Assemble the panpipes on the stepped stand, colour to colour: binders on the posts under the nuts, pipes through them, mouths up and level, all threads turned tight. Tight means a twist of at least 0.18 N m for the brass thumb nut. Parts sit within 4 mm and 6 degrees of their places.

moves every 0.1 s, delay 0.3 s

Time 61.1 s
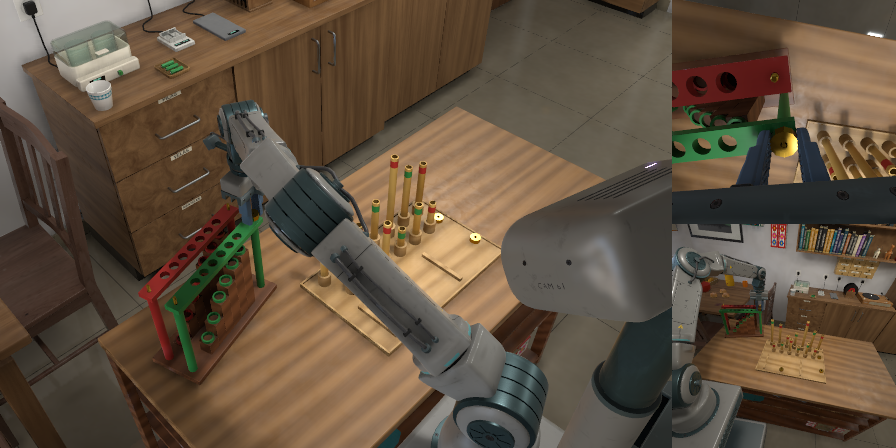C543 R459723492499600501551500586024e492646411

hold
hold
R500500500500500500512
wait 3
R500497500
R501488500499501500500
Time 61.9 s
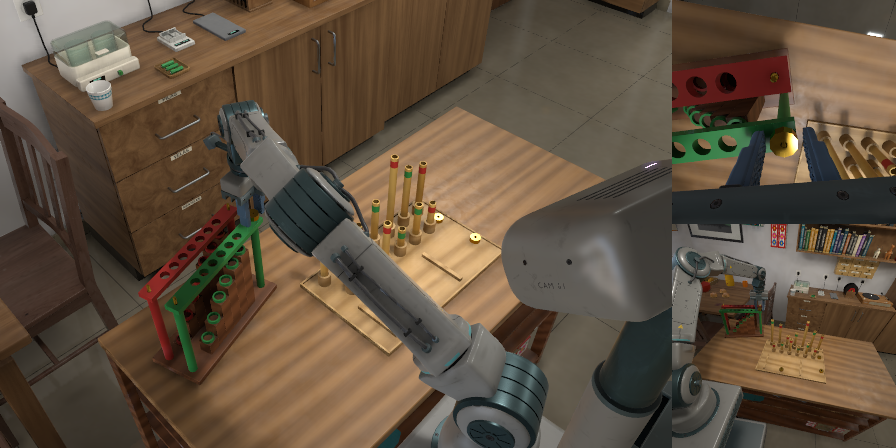C543 R459723492499600501551500586036e492646411

R503479499499500500500
R509477496500496500500
R517483491500490500500
R528498486500481500500
R538513482500473500500
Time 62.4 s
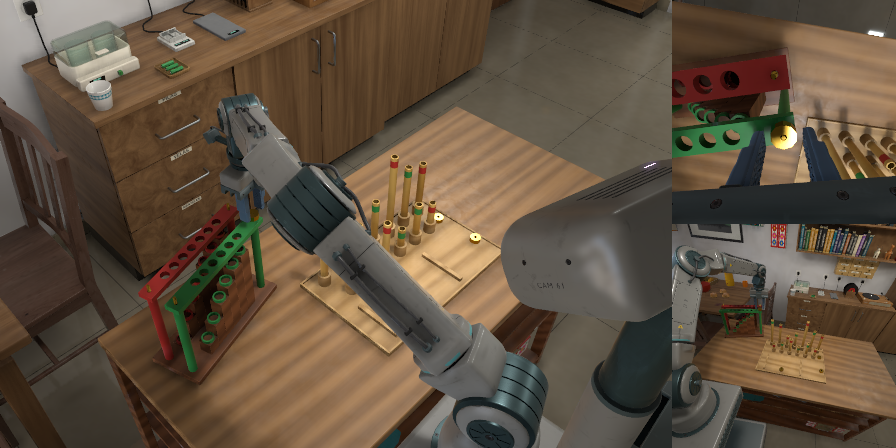C543 R460717492499600500551500586036e494643410

R544521480500464500500
R545523481500457500500
R546524483500450500500
R547524486500447500500
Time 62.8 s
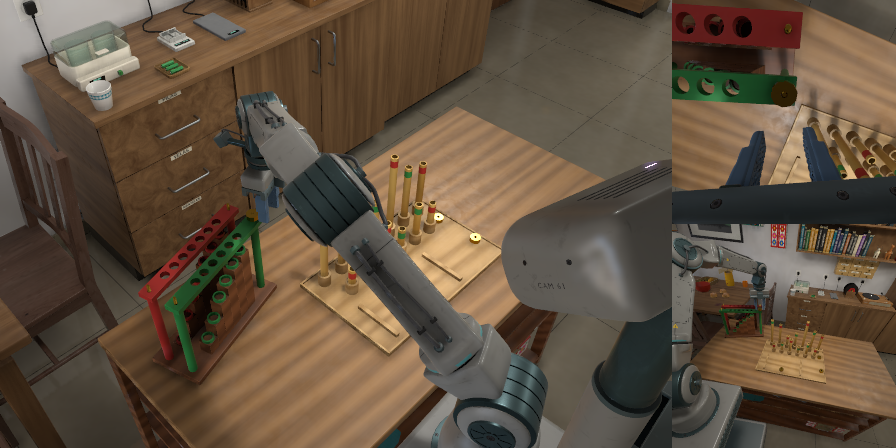C543 R475719484499600501514500599036e502632405

R548524487500445500500
R548524489500445500500
R549524491500445500500
R549524494500445499500
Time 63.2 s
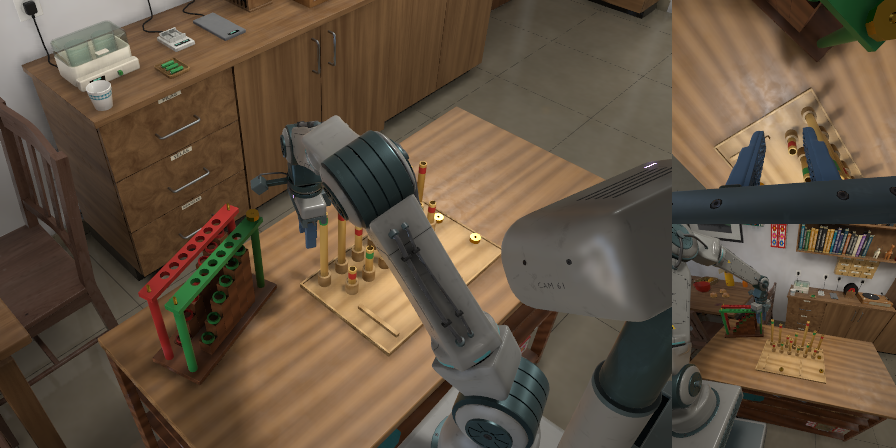C543 R495730478499600501443499582036e515624406

R549524496500445499500
R548524498500445500500
R549524499499447500500
R550523501500450500500
